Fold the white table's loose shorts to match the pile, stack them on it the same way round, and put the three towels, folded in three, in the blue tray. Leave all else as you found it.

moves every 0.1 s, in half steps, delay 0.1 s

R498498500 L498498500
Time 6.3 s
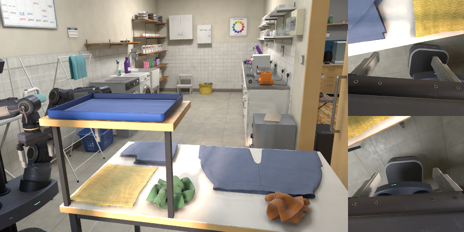C516 R359615511500600500450500414110e282569511 L411620590500600500450500413110e342571626

B499502500
B498507500
B495514500
B493521500
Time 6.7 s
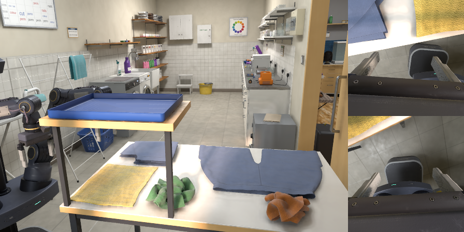C516 R360615513500600500450500414110e282569512 L412620592500600500450500413110e343571628

B490528500
B488534500
B486540500
B484545500
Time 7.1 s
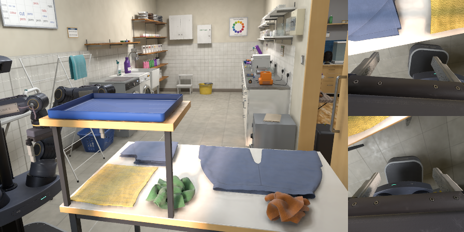C516 R362615526500600500450500414110e284569524 L414620605500600500450500413110e345571639

B483551500
B481556500
B480558500
B478562500
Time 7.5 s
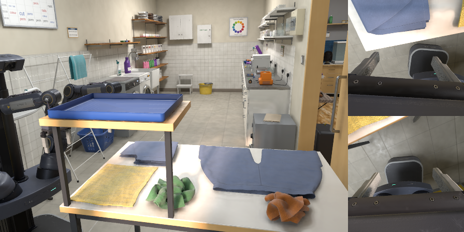C516 R367615549500600500450500414110e289569546 L419620628500600500450500413110e349571661

B477566500
B476568500
B477568500
B476570499
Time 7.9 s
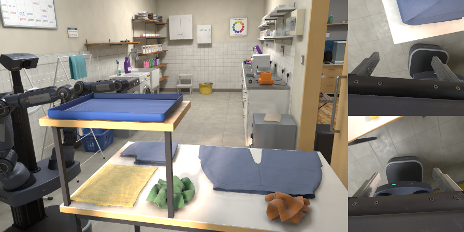C516 R372615579500600500450500414110e294569575 L424620657500600500450500413110e355571690

B476569500
B476570500
B476568500
R498500500 B477565500
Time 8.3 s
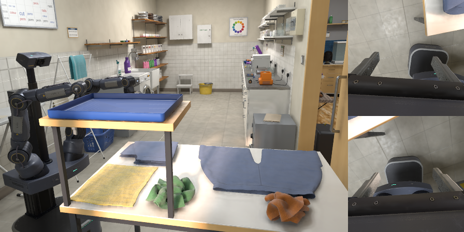C516 R378615609500600500450500414110e300569605 L430620688500600500450500413110e361571721

B479561500
B480558500
B481553500
B482550500
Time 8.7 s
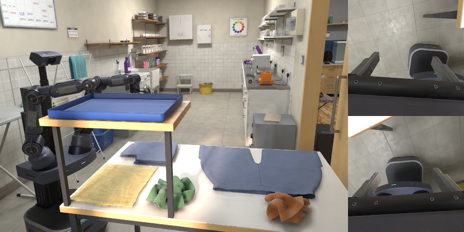C516 R384615636500600500450500414110e306569633 L436621715500600500450500414110e366572748

B485545500
B487539500
B489532500
B491526500
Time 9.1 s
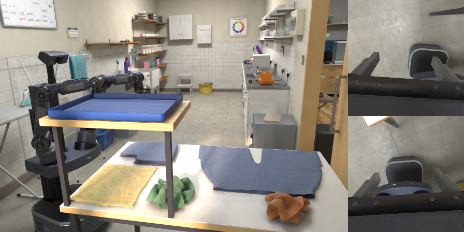C516 R387615655500600500450500414110e310569653 L439621734500600500450500413110e370572768

B493519500
B496513500
hold
B500504497
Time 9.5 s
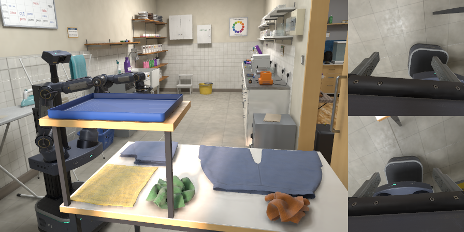C516 R389615663500600500450500414110e311569662 L441620742500600500450500414110e372572778

B500509491
B500517483
B500525476
B501531471
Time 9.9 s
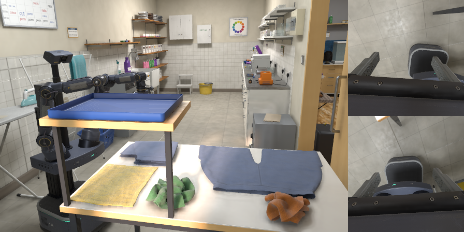C516 R389615664500600500447500415110e312569666 L444620741500600500447500415110e375571779

B501538464
B502545457
B502551452
B503555448
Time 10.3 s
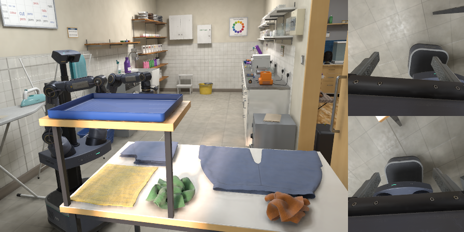C516 R390615669500600500437500422110e313569678 L453620739500600500437500422110e389572784

B503559444
B504565437
B504567436
B504569434
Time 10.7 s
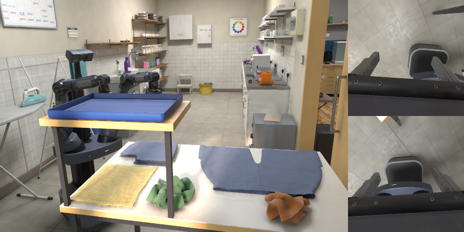C516 R393615676500600500425500434110e319569697 L468620734500600500425500434110e411572789

B504572432
B504573430
B505574429
B505573429
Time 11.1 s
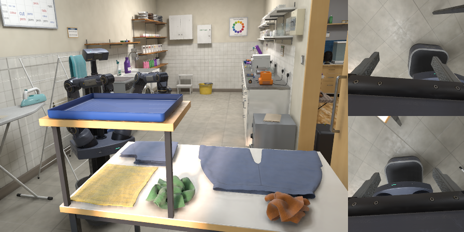C516 R398615683500600500413500451110e330569719 L483620724500600500413500451110e438572791

B505571432
B504570434
B504566437
B503563439
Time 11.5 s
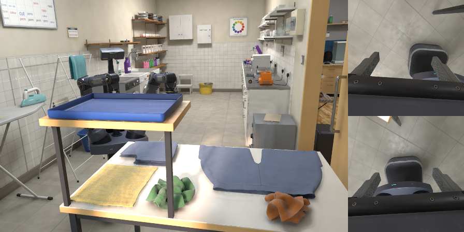C516 R405615688500600500405500469110e345569738 L496621712500600500405500469110e466572786

B503561442
B503556447
B503550452
B502543459
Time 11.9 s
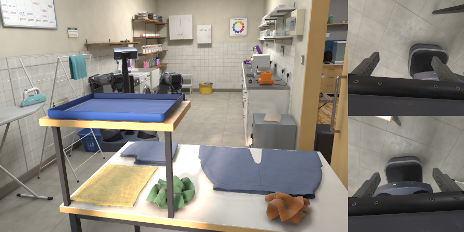C516 R411615692500600500401500485110e361569751 L505621701500600500401500485110e488572778

B501538464
B500530471
B500523478
B500516485
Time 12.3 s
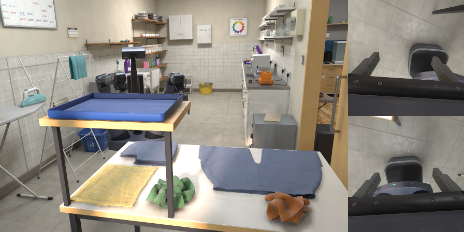C516 R415615694500600500400500495110e371569758 L509620693500600500400500495110e501572771

B500508492
hold
hold
hold
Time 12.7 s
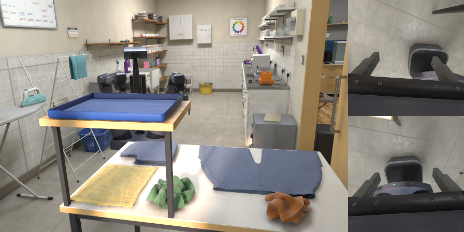C516 R415615694500600500400500497110e374569760 L509620691500600500400500497110e504571769

hold
L480498508500504500495
L458500517500506500487
L439500523500510500500
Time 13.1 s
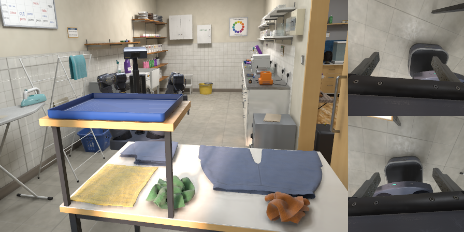C516 R415615694500600500400500497110e374569760 L507620692500600500400500499110e504571769

L430500525500512500479
L424500526500512500500
L425500529500510500485
L425500529500512500500
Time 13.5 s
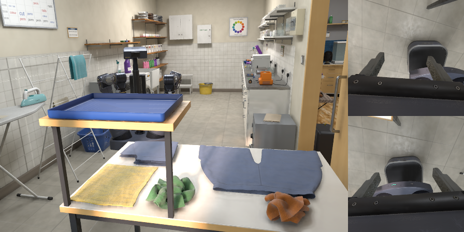C516 R415615694500600500400500497110e374569760 L492621697500600500400500507082e503570774

L423500528500512500492
L423500528500512500500
L425500529500512500492
L425500529500512502500
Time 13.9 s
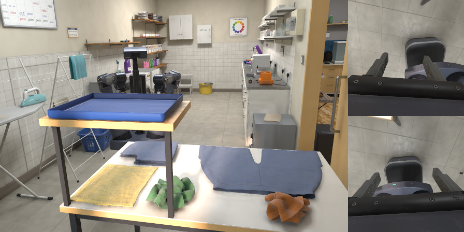C516 R415615694500600500400500497110e374569760 L476621703501600500401501516066e502569776

L428500525500512502495
L437500523500510500500
L450502519500508500500
L471500511
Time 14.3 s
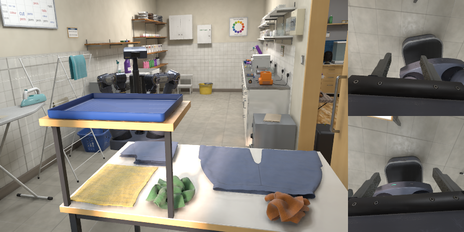C516 R415615694500600500400500497110e374569760 L462622707501600500403501524060e500568776

hold
L500498502
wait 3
L500498502
hold
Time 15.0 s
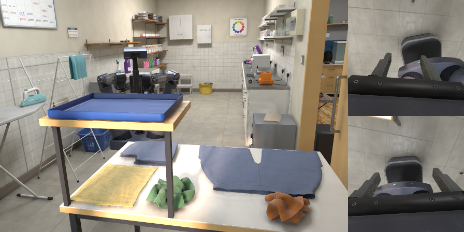C516 R415615694500600500400500497110e374569760 L459622708500600500403500524060e499568775

hold
B501501500
B502504500
B504508500
B507512500
B510516500
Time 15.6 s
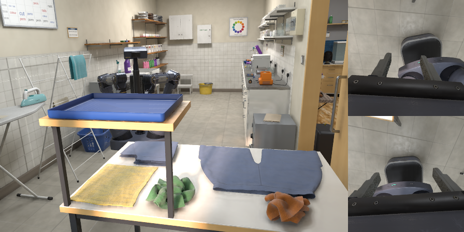C516 R416615694500600500400500497110e376569759 L461621707500600500403500525060e501568775

B513521500
B515525500
B517529501
B518532501
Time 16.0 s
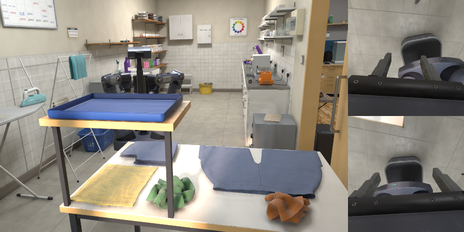C516 R425615688500600500400500497110e385569754 L470622702500600500403500524060e509568769

B521536501
B523539500
B526543500
B527546501
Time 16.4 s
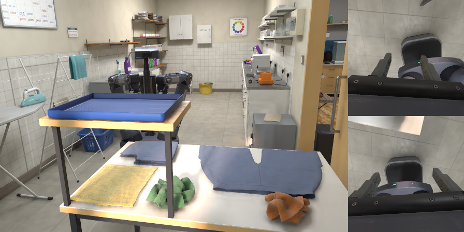C516 R441615680500600500400500497110e400569746 L485621694500600500403500524060e525568761

B529550501
B530552501
B532554500
B533556501
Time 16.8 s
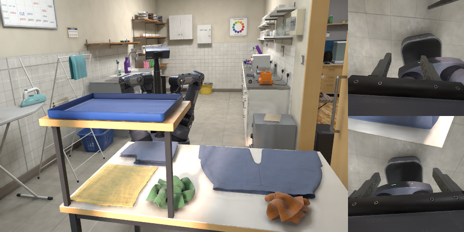C516 R462615669500600500400500497110e421569734 L507621682500600500403500524060e546568750

B535559501
B535560501
B537563500
B537564501
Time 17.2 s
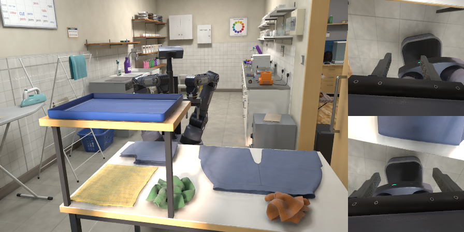C516 R487615655500600500400500497110e447569720 L532621669500600500403500524060e571568736

B538566501
B538565501
B538565501
B539566501
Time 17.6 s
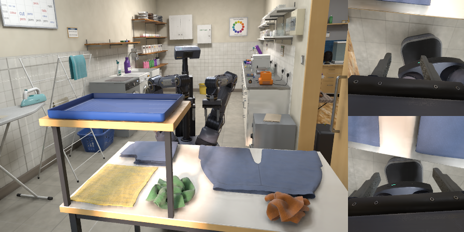C516 R516615640500600500400500496110e475569705 L560622654500600500403500524060e600568721

B539566501
B539567501
B538566501
B537563501
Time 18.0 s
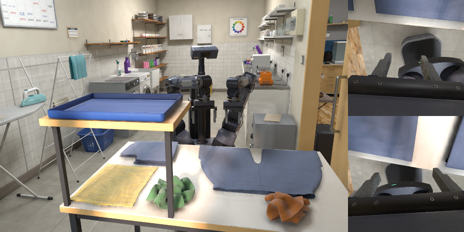C516 R545615624500600500400500496110e504569689 L590622638500600500403500523060e629568706

B538563501
B537562501
B535559501
B534559500
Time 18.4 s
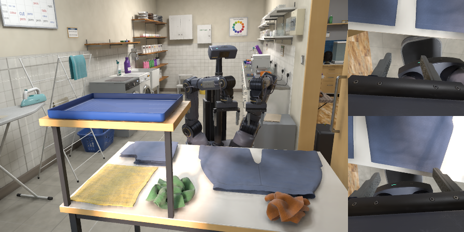C516 R573615609500600500400500496110e531569674 L618622623500600500403500523060e656568691

B533556500
B531554501
B529550501
B528548501
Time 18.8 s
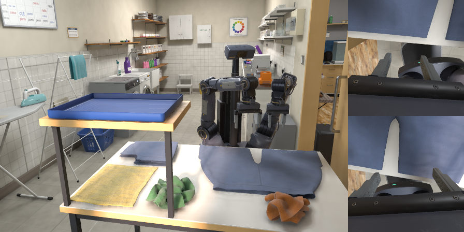C516 R598615596500600500400500496110e556569661 L642622610500600500403500523060e681568678

B527545501
B525542500
B522538500
B520535500
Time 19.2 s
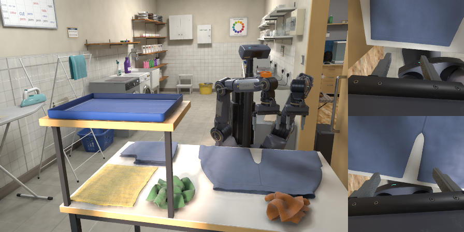C516 R619615585500600500400500496110e576569650 L663622600500600500403500523060e701568668

B518530501
B516527501
B514523500
B512520500
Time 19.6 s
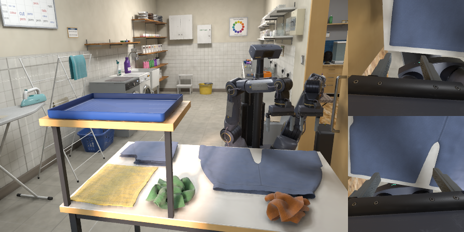C516 R632615578500600500400500495110e590569643 L677622592500600500403500523060e715568661

B509515500
B506511500
B503506500
hold
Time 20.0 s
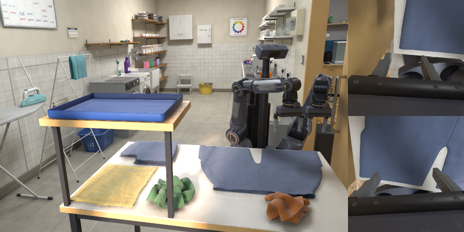C516 R640615574500600500400500495110e597569639 L684622589500600500403500523060e722568657

hold
hold
hold
hold
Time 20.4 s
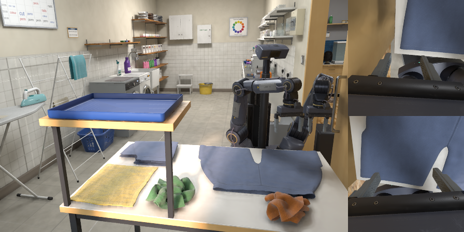C516 R640615574500600500400500495110e598569639 L684621589500600500403500523060e722568657

R500496502 L500496502
R500486502e500488500 L500486502e500488500
R500474502e500474500 L500474502e500474500
R500462502e500462500 L500462502e500462500
R500452502e500458498 L500452502e500458498
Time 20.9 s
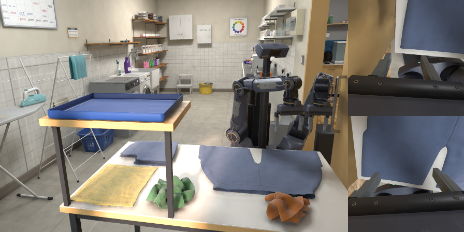C516 R640612574500600500400500495110e598566639 L684619589500600500403500523060e722566657

R500444502e502458498 L500444502e498456498
R500450502e502458498 L500450502e498458498
R500456502e500458500 L500456502e498458498
R500460502e500460500 L500460502e500460498
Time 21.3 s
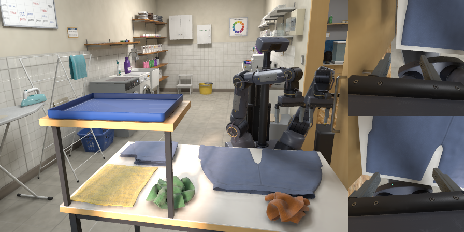C516 R640601574500600500400500495110e598557639 L684608589500600500403500523060e722557657

R498456502e500458500 L500456502e500458500
R500456502e500458500 L500456502e500458500
R500458502e500458500 L500458502e500458500
R500458502e500458500 L498460502e500458500
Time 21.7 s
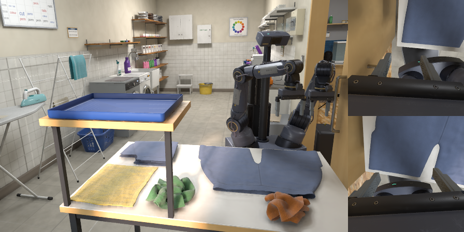C516 R640593574500600500400500495110e598548639 L684599589500600500403500523060e722548657

R499460504e500458500 L500460502e500458500
R499456504e500458500 L499456504e500458500
R500456502e500458498 L499454504e500458500
R500456502e500460498 L500458502e500458498
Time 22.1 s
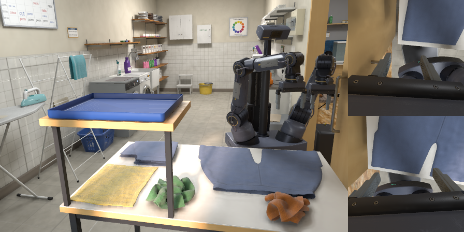C516 R640584574500600500400500495110e598539639 L684590589500600500403500523060e722539657

R500458502e500458498 L500458502e498458498
R500460502e500458500 L500460502e500458498
R500468502e500458500 L498468502e500458500
R500478502e498468500 L500480502e500468500
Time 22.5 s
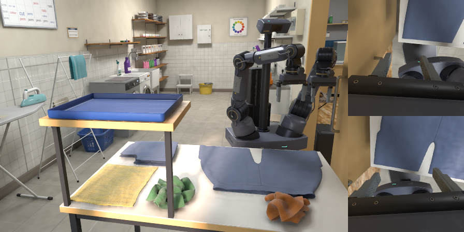C516 R640575574500600500400500495110e598530639 L684581589500600500403500523060e722530657

hold
L500496502
hold
hold
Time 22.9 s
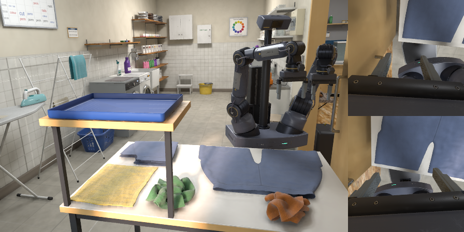C516 R640573574500600500400500495110e598526639 L684579589500600500403500523060e723526657

hold
hold
Le491498502
Le484494507
hold
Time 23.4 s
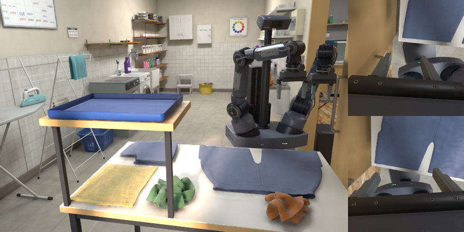C516 R640573574500600500400500495110e598526639 L684579589500600500403500523060e722526657

Le484494507
Le480494508
Le480494508
Le482496507
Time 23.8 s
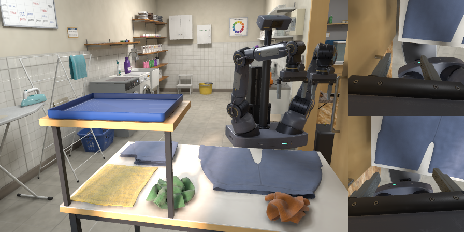C516 R640572574500600500400500495110e598526639 L684579589500600500403500523060e719524659

Le480496506
Le480496508
hold
hold
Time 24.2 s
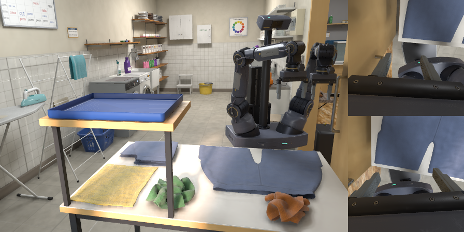C516 R640572574500600500400500495110e598526639 L684579589500600500403500523060e715523661

hold
R498506489496502499497 L500508502
R495516475494502501491 L500516502
R492526454489504502500 L500528502
